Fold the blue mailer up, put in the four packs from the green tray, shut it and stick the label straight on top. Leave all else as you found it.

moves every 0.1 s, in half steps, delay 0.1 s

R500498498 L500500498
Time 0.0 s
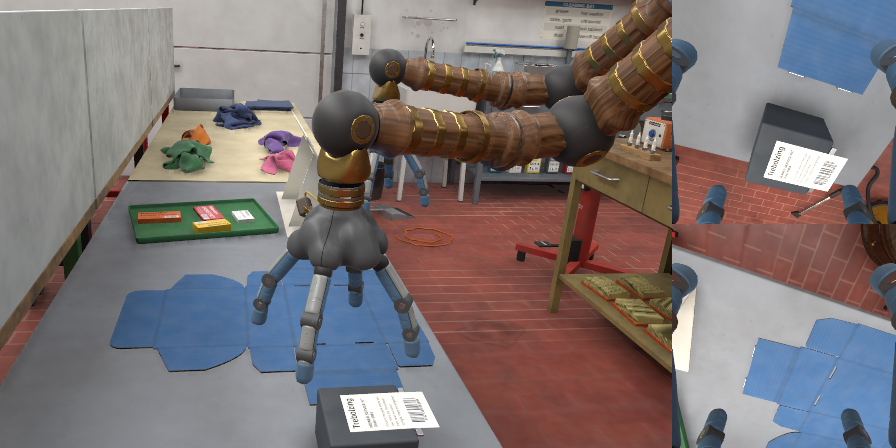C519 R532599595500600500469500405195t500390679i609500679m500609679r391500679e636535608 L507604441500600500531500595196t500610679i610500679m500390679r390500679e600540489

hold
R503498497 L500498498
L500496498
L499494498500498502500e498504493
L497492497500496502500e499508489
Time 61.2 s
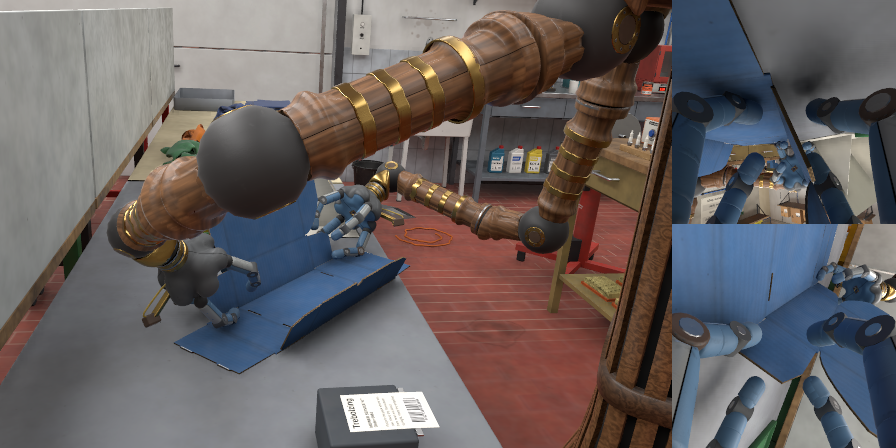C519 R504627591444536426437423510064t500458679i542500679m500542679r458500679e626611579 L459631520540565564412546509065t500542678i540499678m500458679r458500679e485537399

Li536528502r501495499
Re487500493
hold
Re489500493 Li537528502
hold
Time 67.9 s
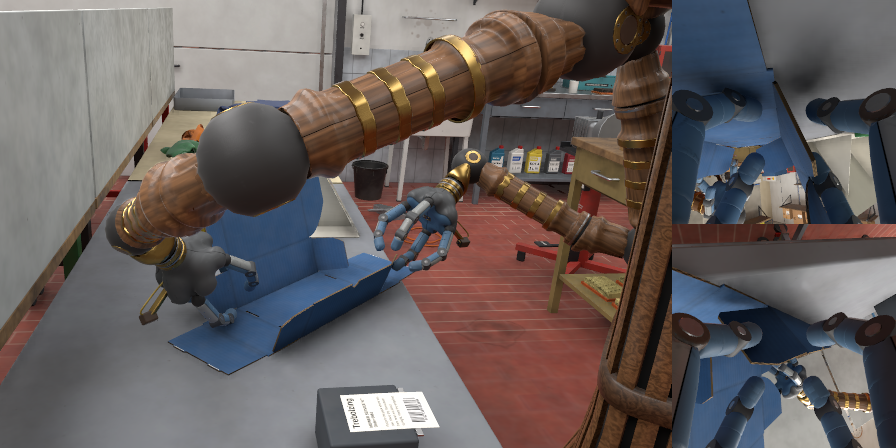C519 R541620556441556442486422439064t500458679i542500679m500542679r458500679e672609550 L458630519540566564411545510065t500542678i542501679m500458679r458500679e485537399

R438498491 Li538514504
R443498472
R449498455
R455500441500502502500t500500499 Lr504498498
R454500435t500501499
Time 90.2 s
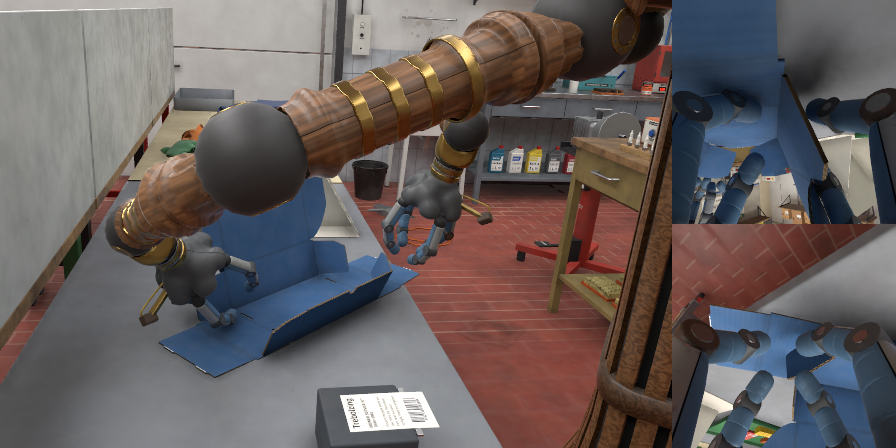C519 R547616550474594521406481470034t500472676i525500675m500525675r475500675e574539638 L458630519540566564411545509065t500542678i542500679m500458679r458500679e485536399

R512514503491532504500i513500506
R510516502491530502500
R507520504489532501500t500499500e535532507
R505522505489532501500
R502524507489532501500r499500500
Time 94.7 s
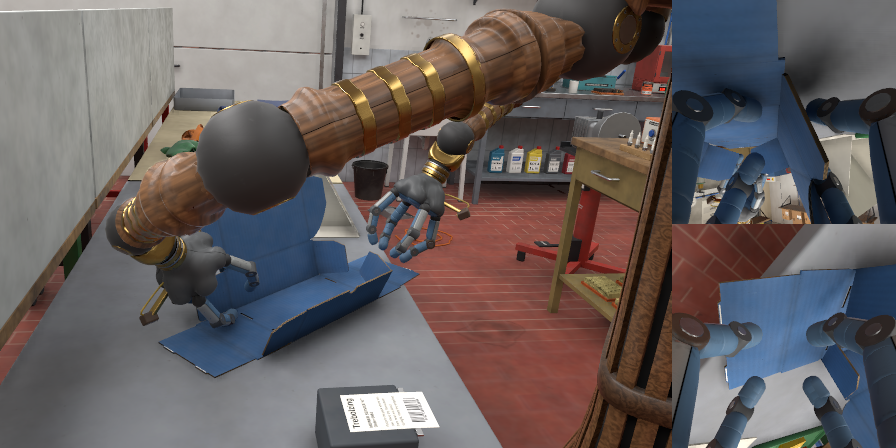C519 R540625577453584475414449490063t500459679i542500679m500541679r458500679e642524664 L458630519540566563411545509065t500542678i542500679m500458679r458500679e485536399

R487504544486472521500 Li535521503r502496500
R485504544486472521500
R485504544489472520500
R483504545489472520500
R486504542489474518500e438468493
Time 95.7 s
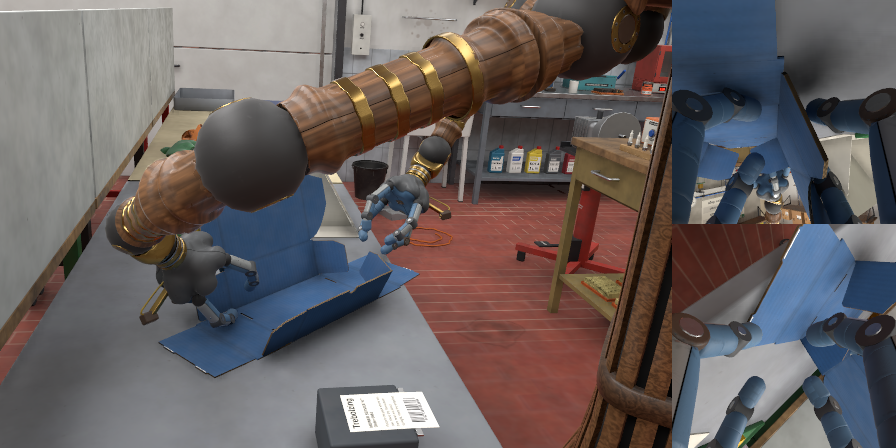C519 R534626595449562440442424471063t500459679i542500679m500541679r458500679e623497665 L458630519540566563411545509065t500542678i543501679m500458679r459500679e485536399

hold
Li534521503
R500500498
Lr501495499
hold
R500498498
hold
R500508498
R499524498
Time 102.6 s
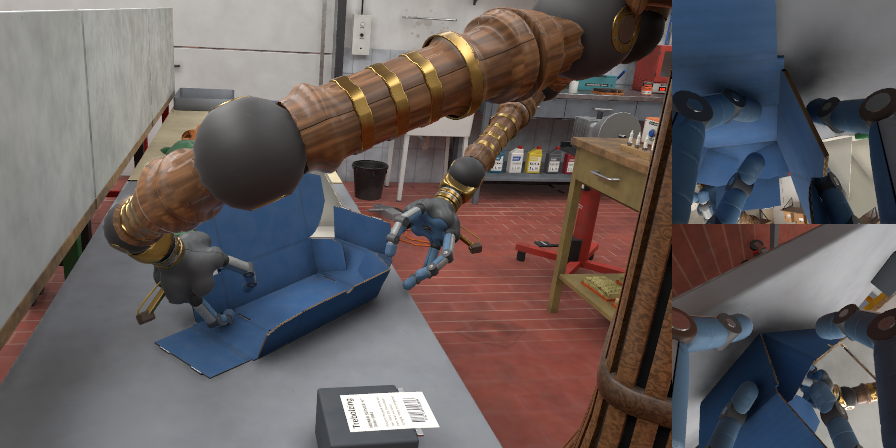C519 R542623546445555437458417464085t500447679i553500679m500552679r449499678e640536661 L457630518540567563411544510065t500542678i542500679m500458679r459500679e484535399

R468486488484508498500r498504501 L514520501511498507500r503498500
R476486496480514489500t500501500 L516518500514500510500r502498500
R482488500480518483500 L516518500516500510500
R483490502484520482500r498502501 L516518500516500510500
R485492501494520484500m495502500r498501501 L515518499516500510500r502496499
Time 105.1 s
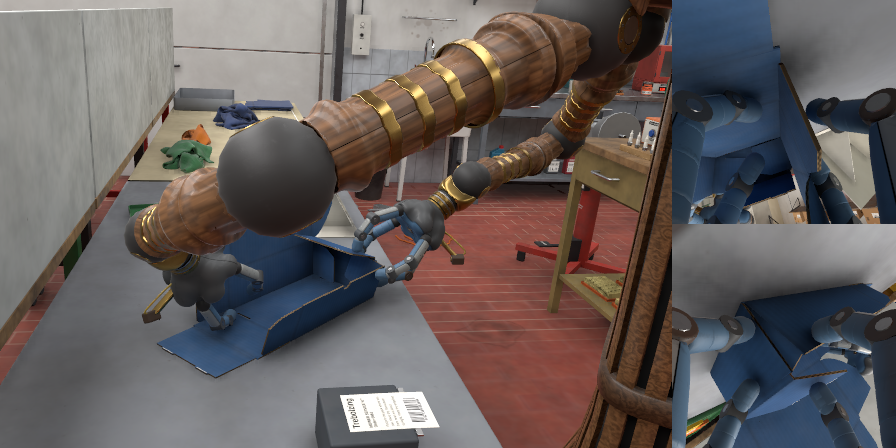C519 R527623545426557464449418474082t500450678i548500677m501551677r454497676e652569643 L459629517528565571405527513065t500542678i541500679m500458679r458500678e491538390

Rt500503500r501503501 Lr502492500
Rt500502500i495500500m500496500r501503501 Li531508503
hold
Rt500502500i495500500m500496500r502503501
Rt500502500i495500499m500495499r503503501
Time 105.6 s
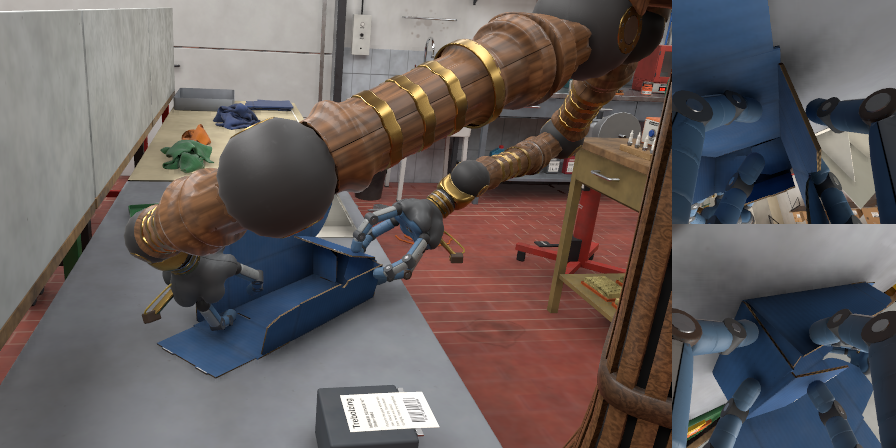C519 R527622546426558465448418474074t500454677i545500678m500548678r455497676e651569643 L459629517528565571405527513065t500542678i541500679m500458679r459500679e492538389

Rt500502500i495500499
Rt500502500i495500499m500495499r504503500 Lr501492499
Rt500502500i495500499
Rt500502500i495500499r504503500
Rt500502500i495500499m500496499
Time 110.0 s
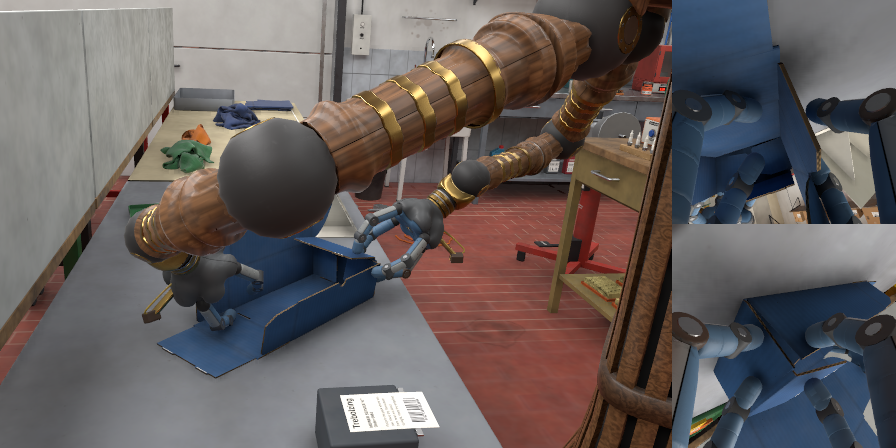C519 R527622546426558466448418475063t500460677i541500678m500543677r457497677e652570643 L459629517528565571405527513065t500542678i542500679m500458679r458500679e492538390

Lr501494500
hold
Li529507504
hold
hold
Lr501494499
hold
hold
hold
Li528507504
hold
hold
Lr502494500
Li527507504
hold
Lr502494499
Li527507503
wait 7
Lr503494498
Li526507502
Lr503495498
hold
hold
hold
hold
hold
Lr503495499
Li527507504
hold
hold
hold
Lr504495500
hold
hold
hold
hold
Lr503495498
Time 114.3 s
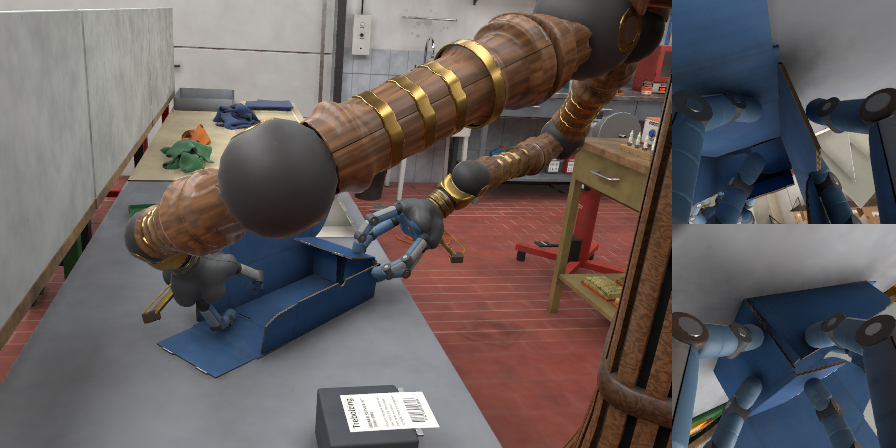C519 R527622546426558466448418475063t500460677i541500678m500543677r457497677e652570643 L459629517528565571405527513065t500542678i542500679m500458679r458500679e492539389

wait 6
Li526507504
hold
R494504499500496500500 Li525507503
R491502504500494500500
R490502506
R488504507498494500500
R488504507500494500500
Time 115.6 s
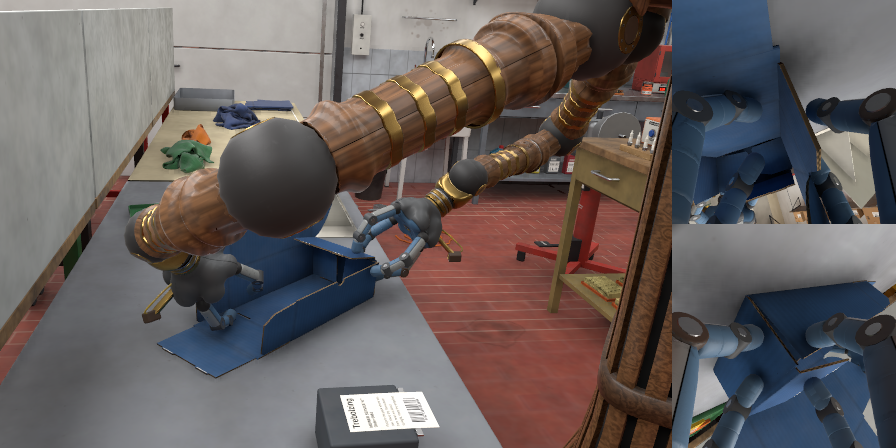C519 R526622547426558465449418474062t500460677i541500678m501542677r461496676e651568644 L459629517528565571405527513065t500542678i541500679m500458679r458500679e492538390

R489504510500494498500
hold
R493502502 Lr503494499
hold
hold
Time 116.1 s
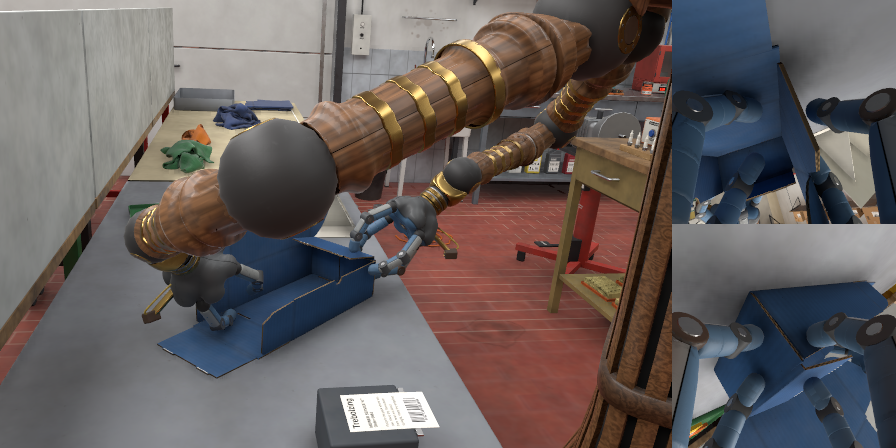C519 R525622549428558462449419473062t500460677i542501678m501542677r463496675e648564647 L459629517528565571405527513065t500542678i541500679m500458679r458500679e492539389

R496502493503510495500
R495502488505522489500
R496502484510524484500
R498504485515524479500 Li525506503
R499506485516522477500
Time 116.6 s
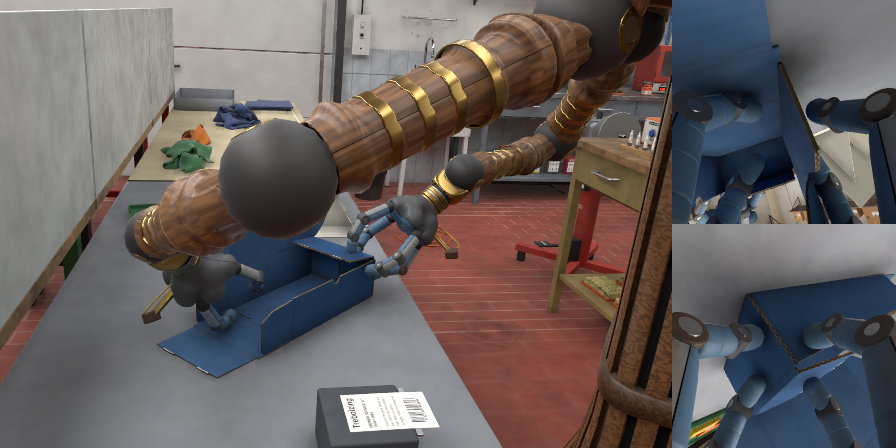C519 R524622548428564473440423477061t500460677i539499677m500541676r461497677e646572641 L459629517528565571405527513065t500542678i541500679m500458679r458500679e492539389

R501504486516520475500
R503504488517520473500
R505508489515520473500
R504510491515520473500
R506512491515516473500
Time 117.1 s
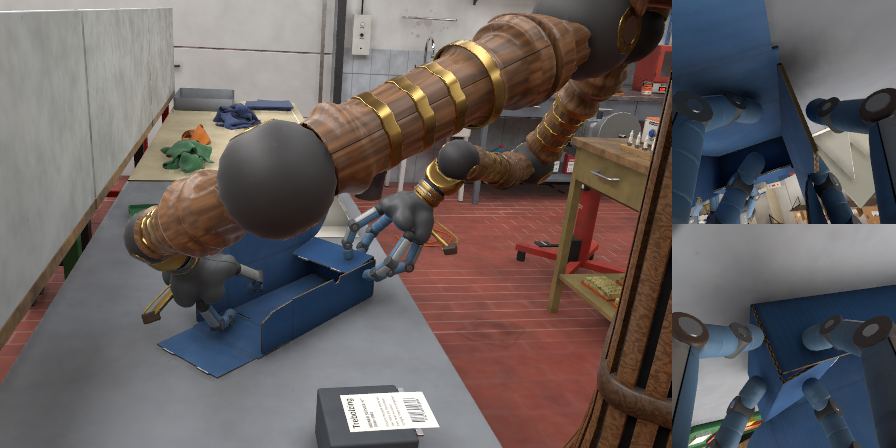C519 R525624545442581496421442481061t500460677i537500677m499541677r461500677e629586628 L459629517528564571405527513065t500542678i541500679m500458679r458499679e492539389

R508514494512512476500
R507516498511510480500
R506516499511508482500 Li526507504
R506516501510506484500
R504516499507504487500 Lr503496500
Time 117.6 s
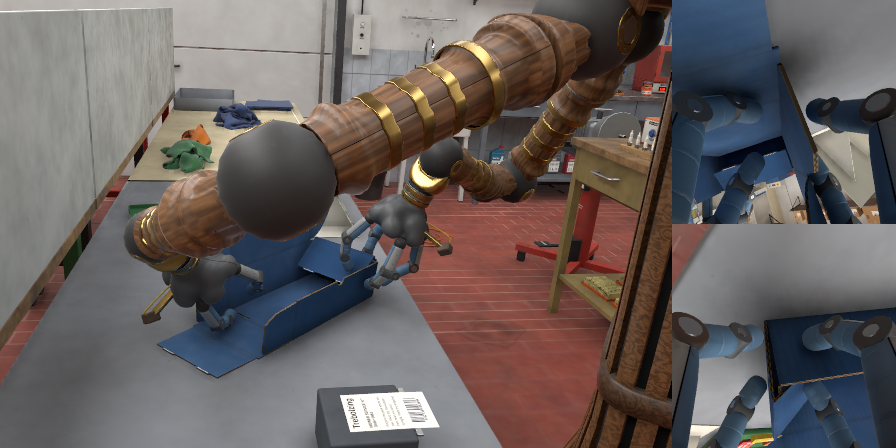C519 R526627545459591511409461485062t500460677i537500677m500542677r461500677e616593616 L459629517528564571405527513065t500542678i541500679m500458679r458499679e492539389

R504514501507504487500
R506510501507502487500
R506508499507502489500
R504508501 Li527507504
Lr503497499
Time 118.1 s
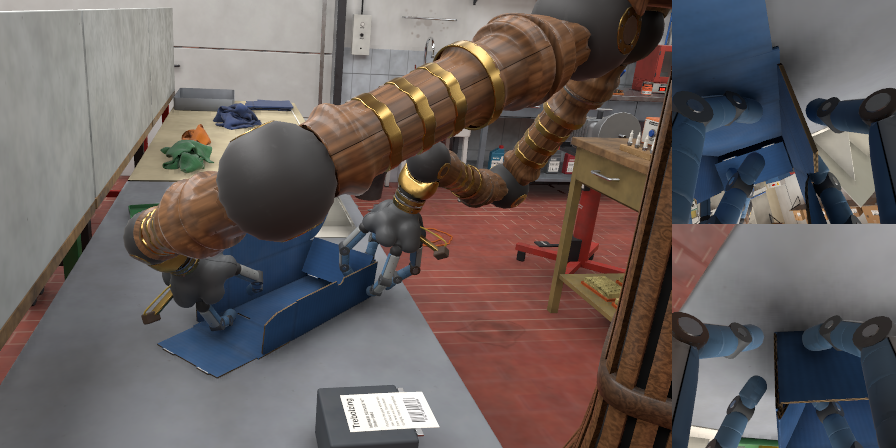C519 R528630544470594518405472485063t500460677i537500677m501543677r461500677e610595610 L459629517528564571405527514065t500542678i541500679m500458679r458499679e492539389

R503506503
R503506503
R501508502 Li527508503
R501510502 Lr502497498
R501512502
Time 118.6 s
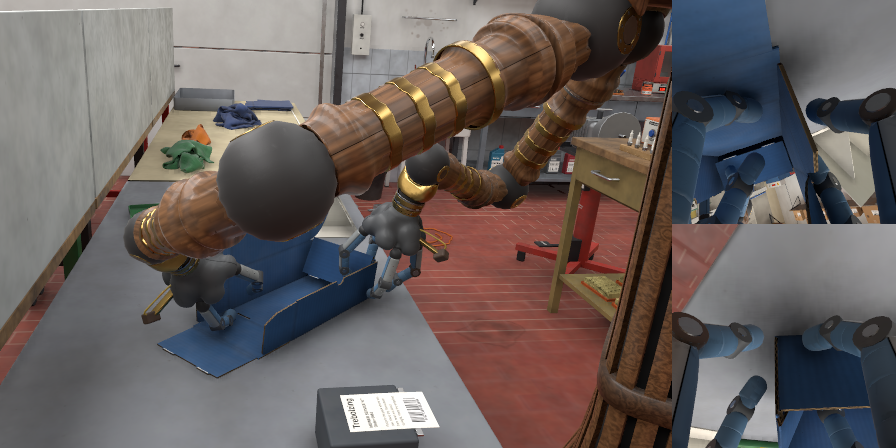C519 R528632544470594518405473485063t500460677i537500677m501544677r461500677e610595610 L459629517528564571405527514065t500542678i541500679m500458679r459499679e492539389

R501512502
R501508502
R501506502 L508518502
R501506502500500498500 L502504499
L492486492i527507503r502497500
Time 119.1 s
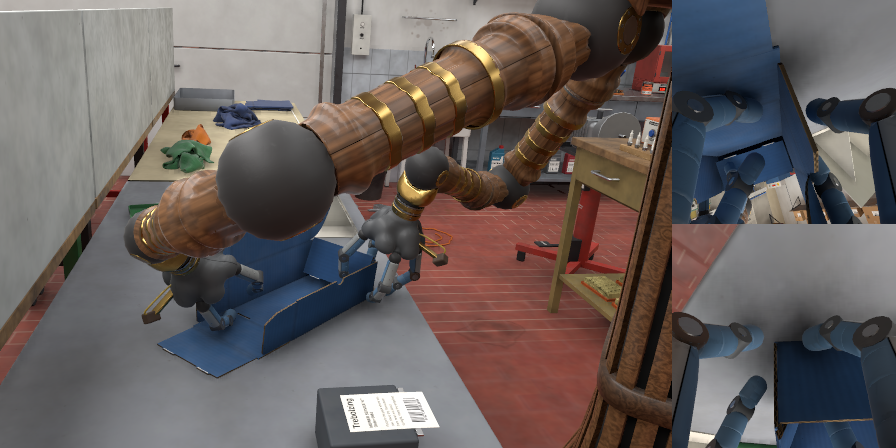C519 R528634544470594518405473485064t500460677i537500677m502544677r461500677e611595610 L459629517529564571405527514065t500542678i541500679m500458679r458500678e492539389

L475462469r502497500
R503500503t500501500i498500499m498495499r502500499 L460444445i517505501
Rt500502500m498495499r503500499 L456432438i498499499r501500500
Rt500503500i497500499m498494499r504501499 L460436437t500498500i491495497m500503500r501502500
Rt500503499i496500499m498493498r506501498 L487462437489498503500i483494497r501503500
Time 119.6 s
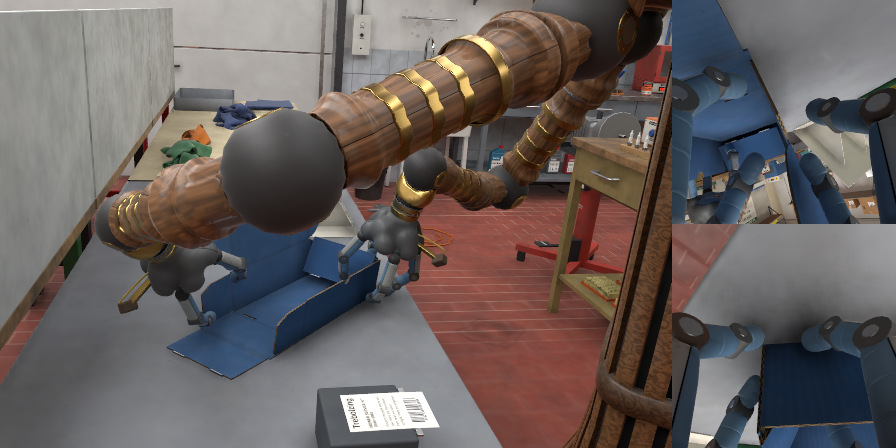C519 R528634544471594518405474485061t500461677i536500676m502542677r461499677e611595610 L452618508528562573405527514065t500542678i565506682m500458679r460497678e495534383

Rt500504499i494500499m498492498r507501498 L517492440476496506500t500496501i483496498m500505500r503502501
Rt500504499i494500499m498491498r509502498 L534502447471496507500t500496501i486498499m500504500
Rt500504499i494500498m498490497r509502497 L538500456469494509500t500495500i487499499m500505500r504500500
Rt500505499i494500498m498489497r510502497 L539496468469494509500t500498500i495499500m500501500r502500500
Rt500504499i494500498m498489497r510503497 L543492484469496509500t500492497i491500497m500511496r511500496
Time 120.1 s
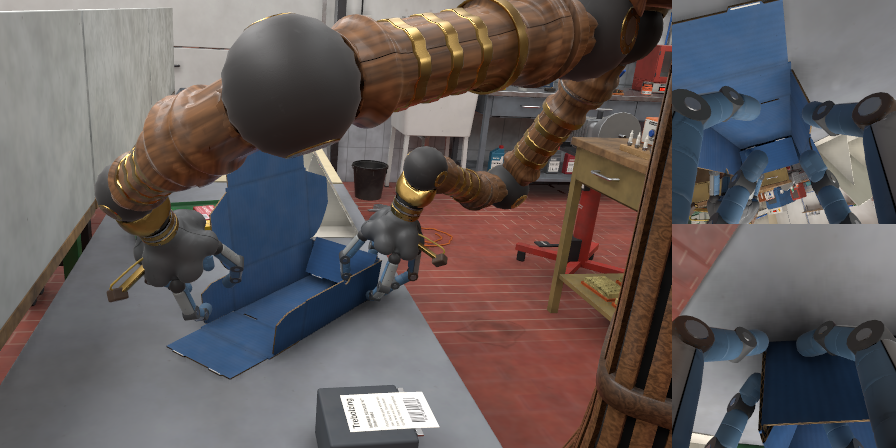C519 R528634545471594518405474485052t500467676i530500675m502538677r465498676e611595610 L453614493523575562403524507055t500537679i544500679m500463679r463500679e496512375

Rt500504499i493501497m498489496r511503496 L550488506469496509500t500498500i499500500m500503500r502500500e460382554
Rt500503499i492501497m498489496r512503496 L557482526469494509500t500496500i494500500m500504500r504500500e450376585
Ri491501496m498488495r513503495 L562478548471496507500t500498502i492500502m500501502r501500502e449398599
Rt500502499i490501496m498488495r514503494 L562476565476496506500t500496501i489500501m500504501r503500501e455442592
Rt500503498i490502495m498487494r515503493 L558480572480496505500t500495500i495500500m500504500r504500500e461484577
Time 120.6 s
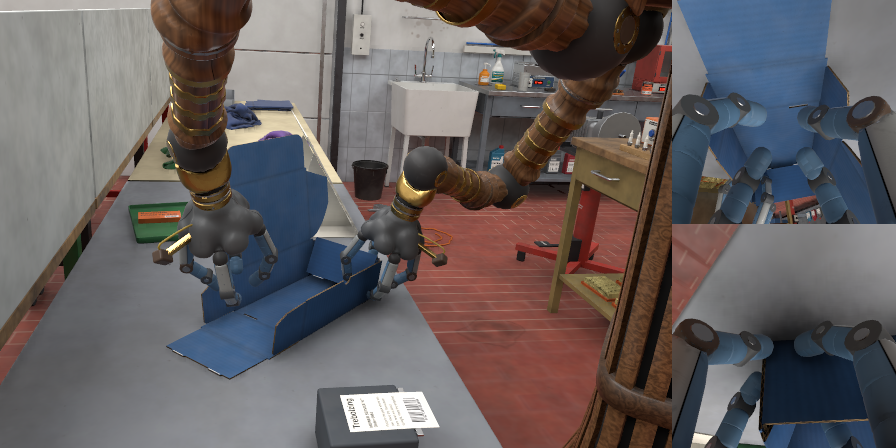C519 R528634545471594518405474485042t500472675i528498675m502534676r466497677e611595610 L466611493513591539401516495043t500531679i536500678m500469678r469500678e485480391

Ri489502495m498487494r515503493 L554482575484496504500t500494500i494500500m500505500r505500500e463506573
Rt500503498i488503494m498487494r517503492 L551484578489498503500i495500500m500505500r505500500e463504582
Rt500503499i488503494m497488494r518503492 L550486580491498502500t500495500i494500500m500505500r505500500
Rt500504498i487503493m497488494r518503491 L550488582491498502500i494500500m500505500r506500500
Ri487503493m497487494r518503491 L550492580493500502500t500493497i491500496m500508496r508500496
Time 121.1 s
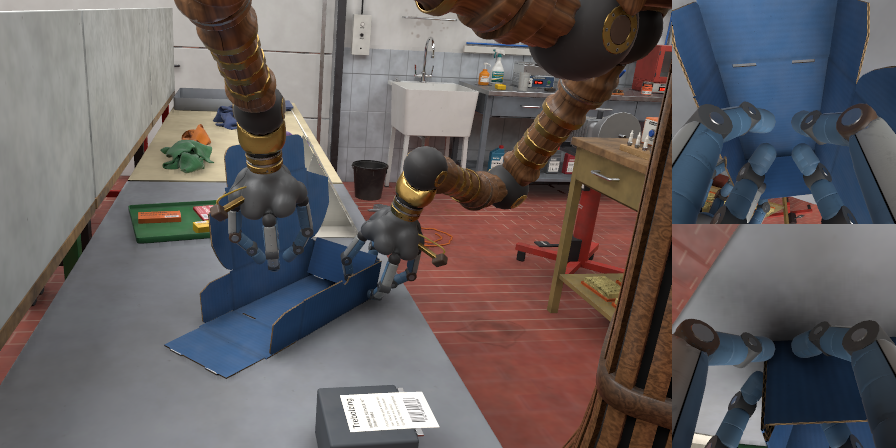C519 R528634544471594518405474485036t500474673i526497674m503530675r468497676e611595610 L480607513508596525401510491030t500524679i525500680m500475679r475500679e476477413

Rt500504498i486503492m496486493r519503490 L551494578495500503500t500497500i497500500m500502500r502500500
Ri487503493m497485492r518503491 L553498579496500501500t500495500i495500500m500504500r504500500
Rt500504498i486503493m497484492r519503490 L553502579r502500502
Ri487503493m497484492r519503490 L553506577498498501500t500495500i495500500m500504500r504500500
Rt500504497i486503492m497484491r520503489 L556510574i495500500m500505500r505500500e493520597
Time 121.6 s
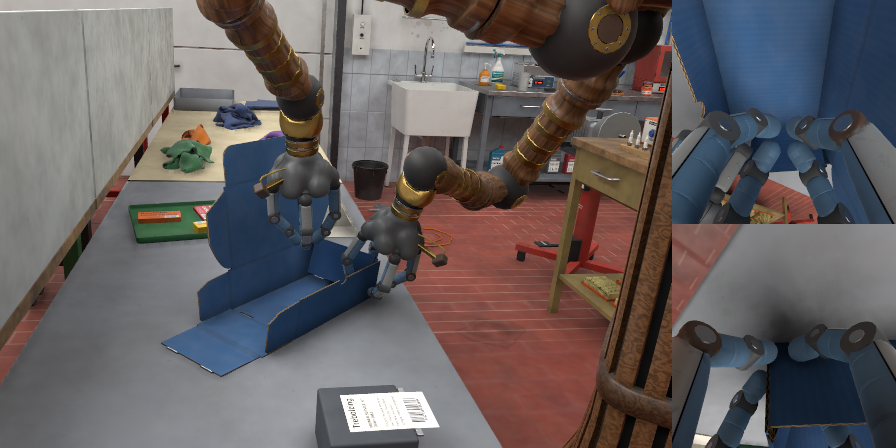C519 R528634545471594518405474485029t500478672i522497672m503527673r471497674e611595610 L495606537506598519401508489015t500516679i517500679m500482679r481500679e469479439

Rt500504498i486504492m497485491r520503489 L558514572t500495500i495500500r505500500
Rt500504498i486504492m497485491r520504489 L560522566t500495500i494500500m500505500r505500500
Ri487504492m496485491 L558526558500500500500t500495500i494500500m500505500r506500500
Rt500503498i487504492m496484491r519504489 L537518534t500494500i493500499m500505500r506500500
Ri487504492r519504489 Lt500495499m500507499r507501499
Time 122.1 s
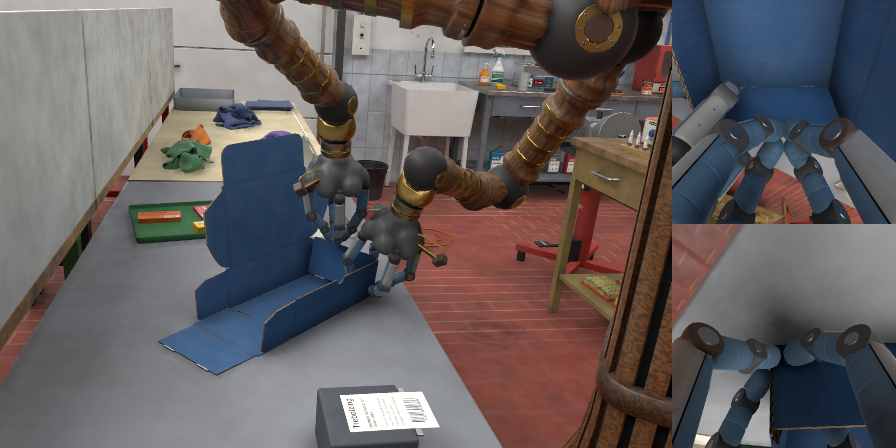C519 R528634545471594518405474485021t500482670i517496670m504523671r476496673e611595610 L509610554506598518401508488005t500511680i512500680m500486679r487500680e468487463

Rt500503499i487504492m496484491r520504488 L502498499i493501496m500505497r506501497
Rt500502499i487504492m496484491 Lt500493496i490501495m500508496r509501495
Rt500503499i486504491m496483490r521505487
Rt500503498i487504491m496483489r521505487 Lt500493496i490501495m500509496r509501495
R504500501 Li490500495r509500496
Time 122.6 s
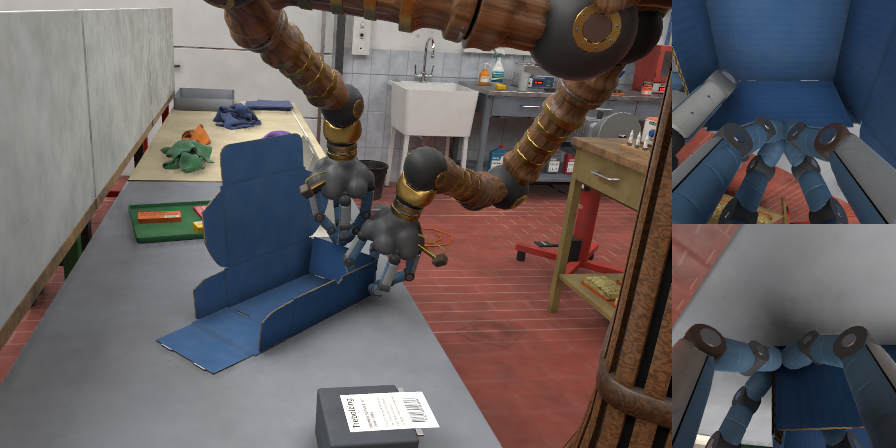C519 R528634545471594518405474485014t500485668i513496668m504519670r479495672e611595610 L512612557505598518401508488002t500510681i511499681m500488680r488499681e468488465

L500500498i491500495m500508496
R504498501
R502498500 Lt500494496r508500495
Li491500495
hold
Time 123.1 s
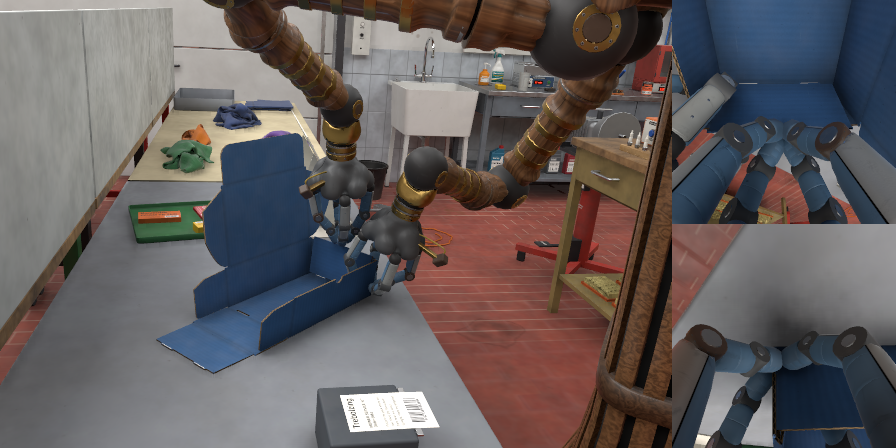C519 R528634545471594518405474485013t500486668i513496668m504519670r479495671e611595610 L512612557505598518401508488002t500510680i511499681m500488681r489499681e468488465

L500504500500502500500t500494497i492499495m499508496
L498512501500504500500m499507496
L497518503500504500500
L498520500t500495497r508499496
L499520498
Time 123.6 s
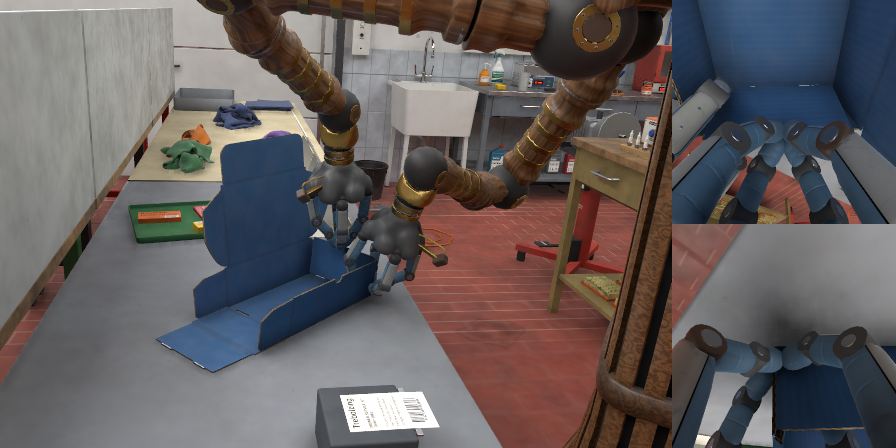C519 R528635545471594518405474485012t500486667i513496668m504518670r480495671e611595610 L511615558506598518401508491001t500510680i511499681m500489680r488499680e468490465

Rt500501499 L499528498500500502500i492499496r507499496
Rm498489492 L497536497
Rm501492494r517505488 L497544497i492499496e501528515
L497544497i492499496m498504498e501528515
L497544497t500495497r506497498e499526512
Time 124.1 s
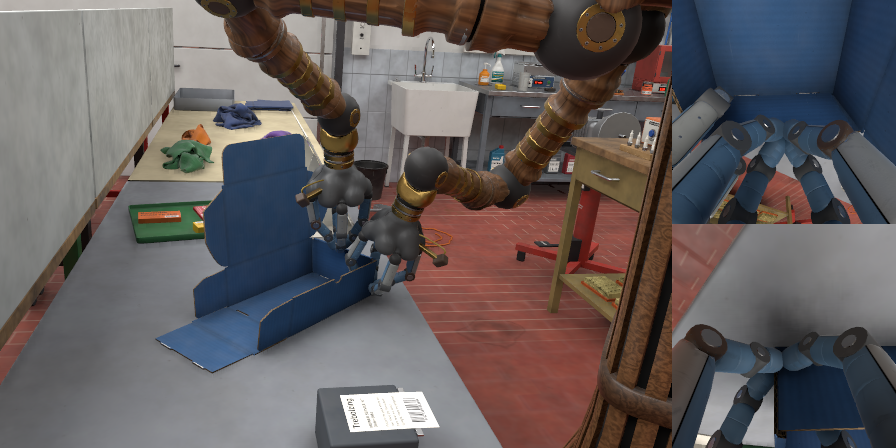C519 R528635545471594518405474486008t500486667i513497668m499513667r481495671e611595610 L511616557506598519401508492000t500510680i512500681m500491678r489501679e468492465

Li493499496r505497498
Lm497503499
Lt500496497i493500496
Rt500496502i494503496m501498498r510505493 Li493500496m498503499
Rt500491505i502503501m501505503r503505498 Lm498502499r504498499
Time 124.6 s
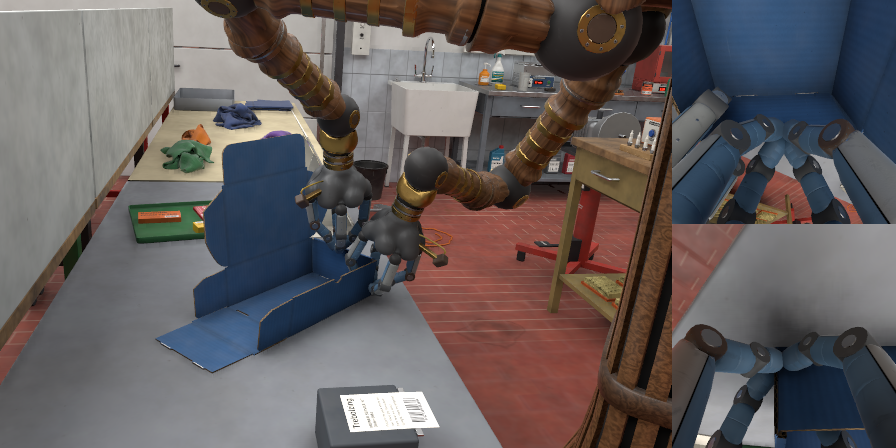C519 R528635545471594518405474486008t500486667i513497668m499514667r482495670e611595610 L511616558506598520401508492000t500510679i512500681m501491677r489500678e468492464

Rt500486507i509503505m501512506r495505502
Rt500500501i496502497m501497498r509505494 Li493500496m498502500r503499499
Rt500511493i486501490m500486490r518504488 Lm498502500
Rm500483489 Lt500497497i494501496
Rt500512495i482501490m500484492r523504487 Lm499502500
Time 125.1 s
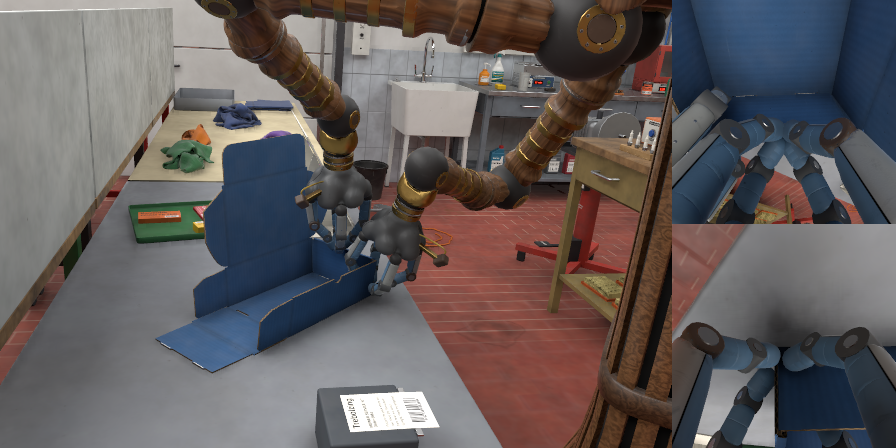C519 R528635545471594518405474486010t500484668i513498667m499514667r481496670e611595610 L511617558506598520401508492001t500510679i512500680m501490676r489500677e468492465

Rt500506499 Lt500497498r503499500
Rt500503501i486503493m501489495r519505490 Lm499501500r502499500
Rt500504498i483503489m501486491r522505486
Rt500505497m501485490r522505485 Lt500497498r502500500
Li494501497m500501501
hold
Li495501497m500500501
Ri482502488 Lr501500500
Lt500497498
Rr522506485
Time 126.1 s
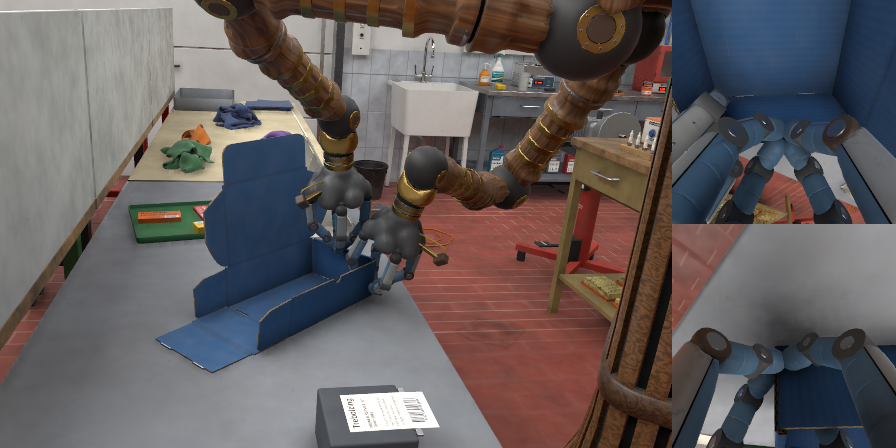C519 R528634545472594518405474485005t500488668i513497669m499513669r482495672e611595610 L511617558506598520401508492001t500511678i512501679m501491675r489500676e468492465

L498536493r501500501
Lt500498499
Lm501499502
hold
Li495501498m501498502
hold
hold
Li495501497m501498502r500501502
hold
Lm502498502
hold
hold
Rm502485490 Lr500502502
hold
Li496501498
hold
hold
Rr522507485
hold
hold
Rm502485489
hold
hold
Lr500503502
Li495502497
Lm502499502
hold
hold
Li495501498
hold
hold
Lt500498498m503498502
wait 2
Lr500503502
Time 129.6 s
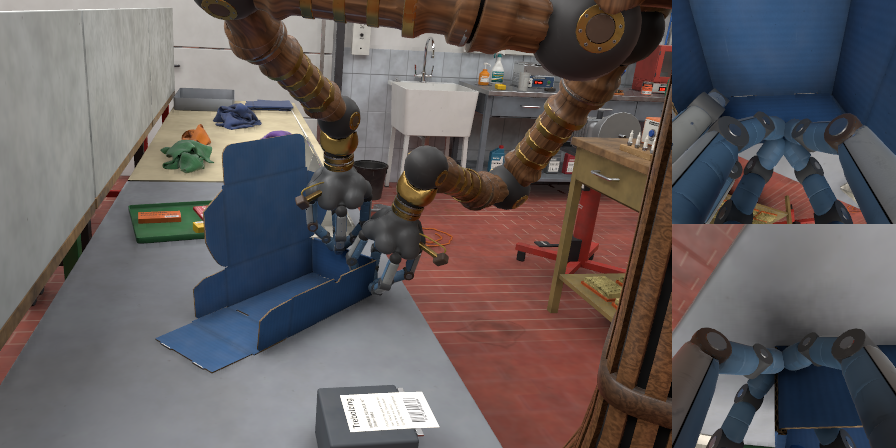C519 R528634545472594518405474486005t500488668i513497669m499513669r482495672e611595610 L511617558506598520401508492002t500513678i513502680m502491674r490500675e468492465

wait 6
Rr521508485
hold
hold
Lm503499502r501503502
hold
Li495501497
hold
Ri482502487
Lm503499503r500503502
Li495501498
hold
hold
hold
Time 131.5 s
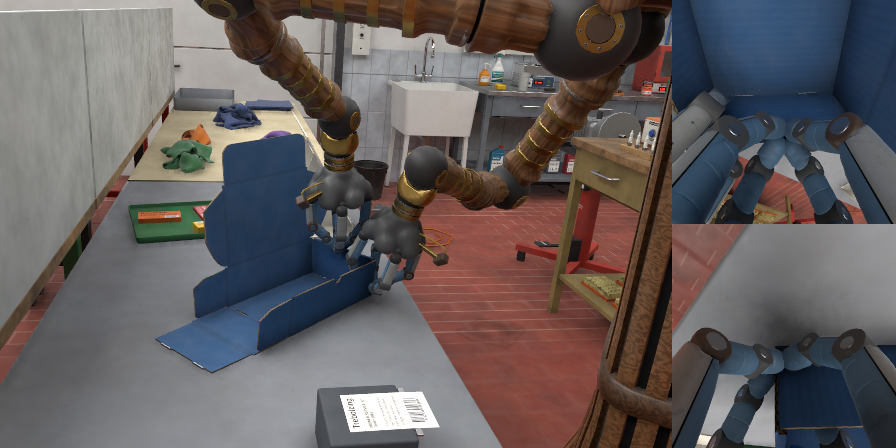C519 R528634545472594518405474486005t500488668i513498669m499513669r482495672e611595610 L511617558506598520401508492002t500513678i513503680m502492674r490501675e468492465

Lr501503502
hold
hold
hold
hold
Rr521508486
hold
hold
hold
hold
Li495501497
hold
hold
hold
hold
Rr521509486
hold
hold
Ri482501487
hold
hold
Lt500496499
hold
hold
Rm503485489 Lt500496498
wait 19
Rm502484489
hold
hold
hold
hold
hold
Rr521510486
hold
Rt500504497i484501489m502486490r518507488 L496534491
Rt500502499i493501496m501494496r508504496 L496526491
R500498498t500499500i501500500m500500501r499500500 L496514491t500501499i501501498m503495503r496504502
R500496498t500499500m500501500 L498496491t500502498m504495502
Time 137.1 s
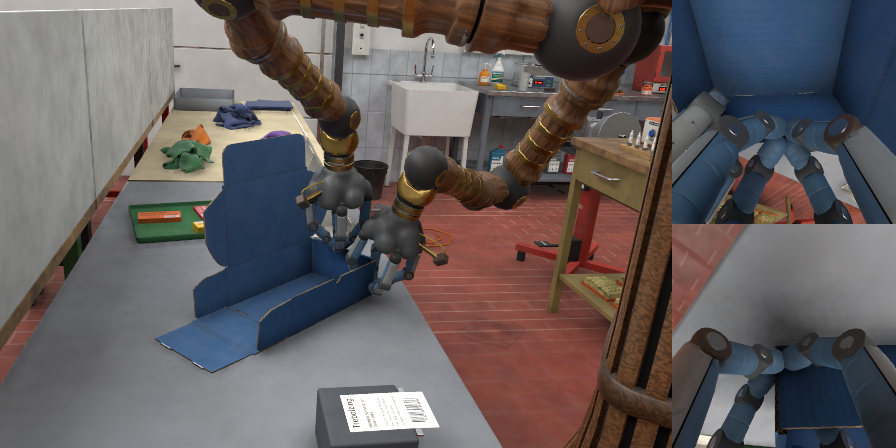C519 R528634545472594518405474486005t500488668i513497669m499513669r482495672e611595610 L511617558506598520401508492002t500513679i513503680m502492674r490501675e468492465

R500494498t500499500i501500500r499500500 L498478493
R500492498 L494464490t500501499i501501499m502496501r497503501
R502492499 L489462479t500504500i504500500m499494501r493501501
R504494499 L480474470505492495500t500507501i507499501m498492502r491501502
R502494499r500501500 L473486469513482489500t500508501i508498502m497492502r490500502
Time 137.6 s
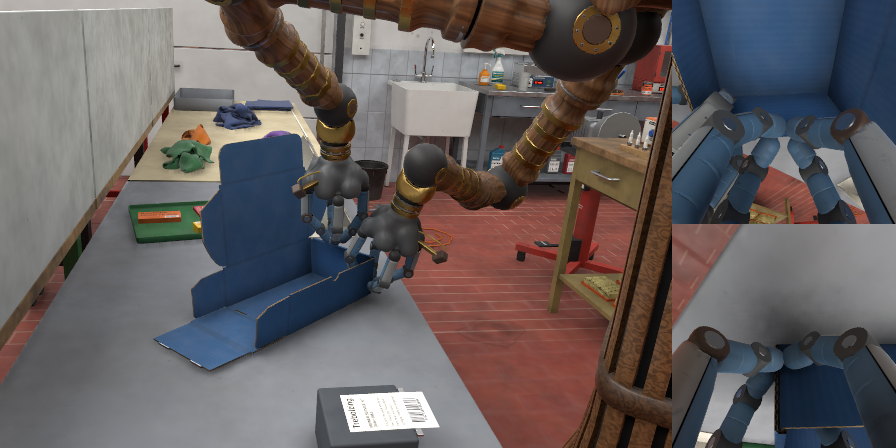C519 R528633545471594518405474485009t500486669i514498669m499515669r481494672e610595610 L508611555506598518401507491012t500517677i515504678m506486677r485505677e468487461

R500494498 L472490464516478485500t500505501i505498501r494499501e497514404
R500492498t500499500i501500500m500500499r499502500 L474490463516478485500t500504501i505498501m498495501r496498501e501514403
R502474500 L479490462518478486500t500501500i503499500r498497500e506516401
R504450501i501500500 L481492460518478486500t500503500i504499500m499496500r497498500
R504440499t500497500i504500500m500502499r496501500e471488501 L486494464515480487500t500502500m499497500r498498500
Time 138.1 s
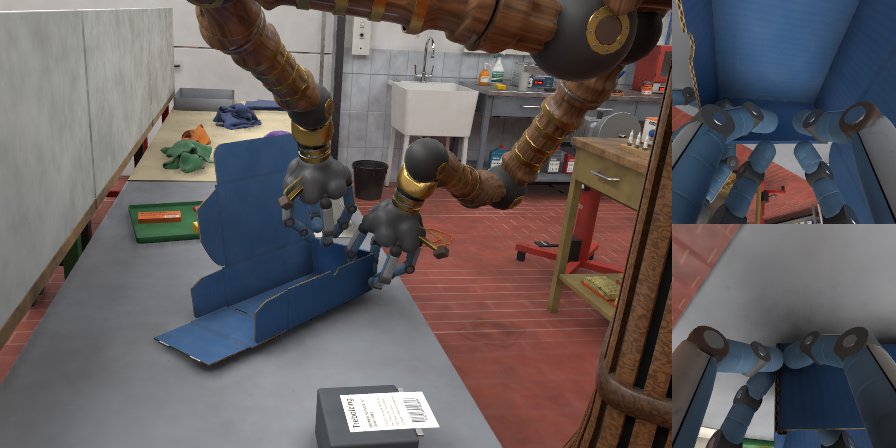C519 R528629545471594518405474485011t500486669i515498670m499516669r480495672e609595610 L501607546512593534406522474030t500526679i524502679m502476679r475503679e468488436

R505444497i504500500r496500500e445462530 L490496473511484490500t500501500m499498500
R502448499t500498500m501501499r497499500e424430558 L493496478508488492500i500499500
R502454500i502501500m501500499r500499500e424422558 L493496478510488492500t500502500i502499500m499498500r498499500
R504470501e455450534 L489494469513484489500t500502500
Ri499501500 L487492460516478485500t500503500i503500500m499497500r497499500
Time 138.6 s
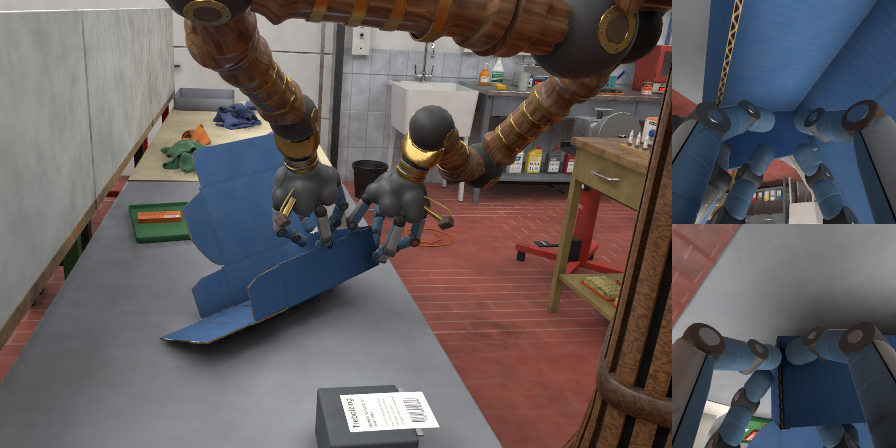C519 R528614544471594519405473485017t500483669i520497670m499519669r476495672e594583618 L498605538515588546413534463034t500527679i527501679m501473679r473501679e472493416

L489492454516476485500t500502500i504500500m499497500r497499500
Ri498501500m501499500 L489494454516478485500t500502500m500497500
Ri498501500 L488496458518478486500t500503500i505500500m500496500r496500500
L487496460518478486500i503500500r497500500
Ri498501499m500499500 L488498458516478485500t500505500i506500500m500495500r495500500
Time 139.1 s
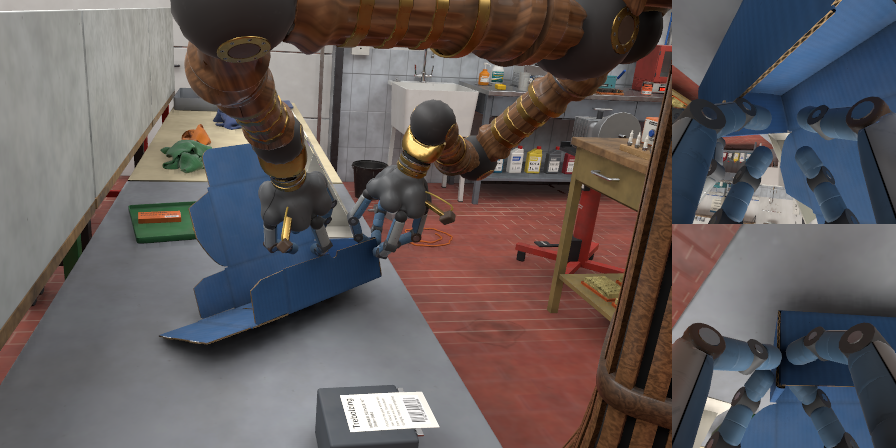C519 R529613544471594518405474485017t500483669i519497670m499519669r477495672e593581619 L494603528515578560427550454042t500531679i530500679m500470679r470500679e483500391

Ri498501499 L489498462515478487500e549528434
Rm500498500 L495498478510486492500i503500500e530518462
Ri498501499 L499500494i501500500
L501500502
hold
